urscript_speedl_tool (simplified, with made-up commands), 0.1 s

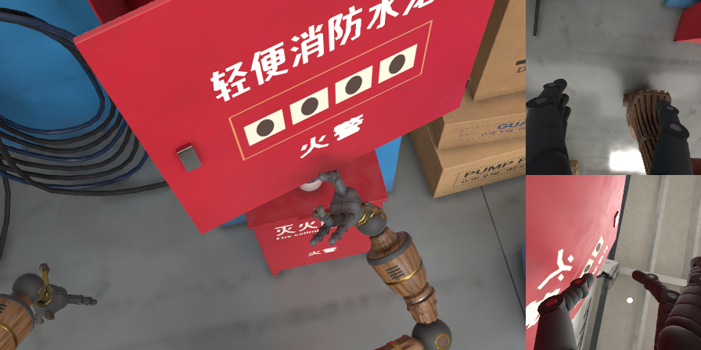R -24 1371 511, -47 -88 -2, -8 6 -99, 56, tips 0 -38 145, 23 103 129, 0 36 147, -23 103 129. L -749 1792 364, 0 100 0, 98 0 18, 126, tips 0 76 145, 23 -74 147, 0 -74 147, -23 -74 147. Camera 1929, -10 92 38, 99 11 0

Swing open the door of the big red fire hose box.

right: speedl(in_tool([0.003, -0.006, -0.233, -0.22, 0.03, 0.41]), a=5)
right: rq_move(143)
right: set_thumb([0.000, 0.000, 0.000])
right: set_index([0.000, 0.000, 0.000])
right: set_middle([0.000, 0.000, 0.000])
right: set_ring([0.000, 0.000, 0.000])
left: speedl(in_tool([0.000, 0.000, 0.000, 0.00, 0.00, 0.00]), a=5)
left: rq_move(0)
left: set_thumb([0.000, 0.000, 0.000])
left: set_index([0.000, 0.000, 0.000])
left: set_middle([0.000, 0.000, 0.000])
left: set_ring([0.000, 0.000, 0.000])
